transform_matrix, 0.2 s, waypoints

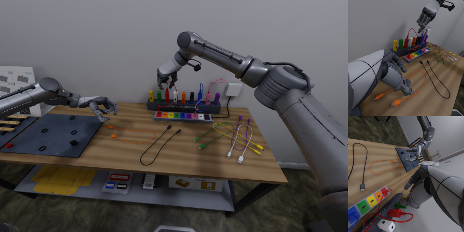R 721 91 224, 29 12 -95, -38 92 0, 15, tips 15 28 135, 16 73 135, 7 47 79, -11 43 71. L 563 339 142, -30 -62 -73, -90 43 0, 13, tips 16 -30 122, 18 -72 124, 7 -47 80, -11 -44 71. Base. Head 4 42. Camera 139 9 557, 74 5 -68, 7 -100 0
right matrix: -0.877 -0.382 0.291 0.721 -0.363 0.924 0.120 0.091 -0.314 -0.001 -0.949 0.224; gripper: 0.015; thumb: 0.015 0.028 0.135; index: 0.016 0.073 0.135; middle: 0.007 0.047 0.079; ring: -0.011 0.043 0.071
left matrix: -0.317 -0.901 -0.295 0.563 -0.656 0.433 -0.618 0.339 0.685 -0.002 -0.729 0.142; gripper: 0.013; thumb: 0.016 -0.030 0.122; index: 0.018 -0.072 0.124; middle: 0.007 -0.047 0.080; ring: -0.011 -0.044 0.071
base: 0.000 0.000 0.000
head: 0.074 0.737

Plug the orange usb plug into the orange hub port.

right matrix: -0.879 -0.434 0.200 0.697 -0.422 0.901 0.101 0.091 -0.224 0.004 -0.975 0.231; gripper: 0.016; index: 0.016 0.072 0.135; middle: 0.007 0.047 0.080
left matrix: -0.343 -0.912 -0.227 0.563 -0.759 0.411 -0.505 0.358 0.553 -0.001 -0.833 0.129; index: 0.018 -0.072 0.123; middle: 0.006 -0.047 0.080; ring: -0.011 -0.044 0.072
head: 0.073 0.737
